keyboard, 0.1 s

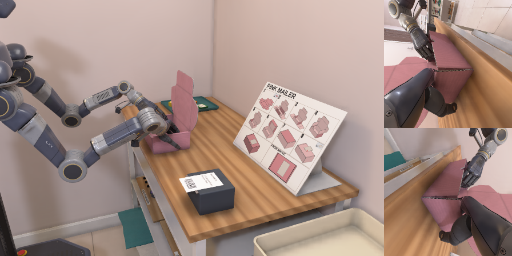R -71 535 1143, 62 74 24, -34 -3 94, 47, tips 15 16 124, 21 78 126, 4 78 126, -13 78 122, -28 81 109. L -154 536 1356, 62 75 24, -38 2 93, 47, tips 15 -16 125, 21 -77 126, 4 -78 125, -13 -78 122, -27 -80 109. Base. Camera 1419, 0 38 93, 100 0 0

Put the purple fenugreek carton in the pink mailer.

R> a1 r4 s1 x1 L> a1 r4
